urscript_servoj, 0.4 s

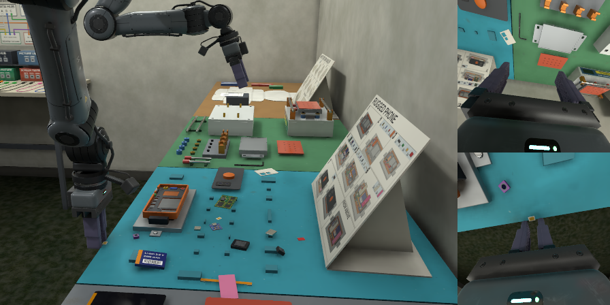R joints 3 61 -103 100 10 -39 -90, -5 -327 10, 0 0 -100, 0 -100 0, 19. L joints -41 -3 3 139 -7 -79 2, 276 248 260, 34 0 -94, 0 100 0, 94. Torso joints 747. Base. Camera 325 -1087 458, -7 95 -31, 100 7 1
servoj([0.0610, 1.0562, -1.7931, 1.7377, 0.1682, -0.6819, -1.5650]) # right
rq_move(203) # right
servoj([-0.7078, -0.0543, 0.0571, 2.4332, -0.1217, -1.3718, 0.0411]) # left
rq_move(0) # left
set_torso([0.747])
set_base([0.000, 0.000, 0.0000])

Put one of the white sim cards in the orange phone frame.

servoj([0.0597, 1.0570, -1.7950, 1.7361, 0.1783, -0.6730, -1.5705]) # right
rq_move(219) # right
servoj([-0.7060, -0.0621, 0.0616, 2.4330, -0.1236, -1.3731, 0.0343]) # left
